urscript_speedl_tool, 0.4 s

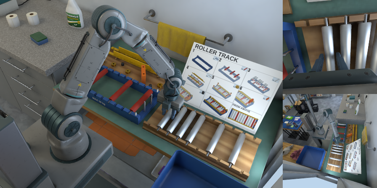R 139 870 747, 0 100 0, 84 0 -54, 36. Base. Camera 912, 1 70 71, 100 -1 0

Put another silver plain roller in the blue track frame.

speedl(in_tool([-0.001, 0.000, 0.011, 0.00, 0.00, 0.00]), a=5)
rq_move(172)
set_base([0.000, 0.000, 0.000])
